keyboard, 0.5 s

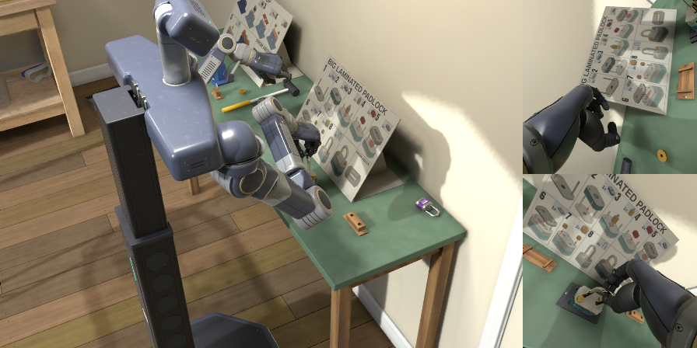R 73 1207 1530, 5 100 2, 90 -5 43, 5, tips 15 36 124, 23 56 125, 6 56 125, -10 43 56, -22 42 51. L 7 1163 1858, 39 86 32, -89 25 39, 14, tips 17 -26 106, 17 -68 108, 7 -43 74, -10 -40 66, -22 -39 59. Base. Camera 1346, -3 64 77, 100 5 0

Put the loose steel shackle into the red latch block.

R> f4 x5
